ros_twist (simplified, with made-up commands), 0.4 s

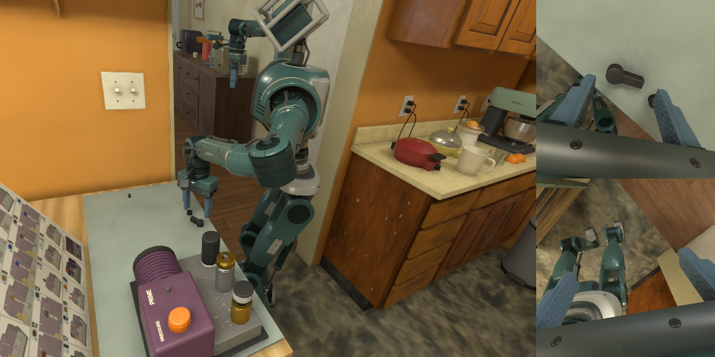R 252 -244 346, 0 0 -100, 0 -100 0, 110. L 294 313 65, 0 0 -100, 91 -42 0, 64. Base. Camera 157 1067 604, -8 -88 -47, -99 1 13

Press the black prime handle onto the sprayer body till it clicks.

right_twist: {linear: {x: 0.000, y: 0.000, z: 0.000}, angular: {x: 0.00, y: 0.00, z: 0.00}}
right_gripper: {position: 0.110}
left_twist: {linear: {x: 0.000, y: 0.000, z: -0.038}, angular: {x: 0.00, y: 0.00, z: 0.00}}
left_gripper: {position: 0.064}
cmd_vel: {linear: {x: 0.000, y: 0.000}, angular: {z: 0.000}}
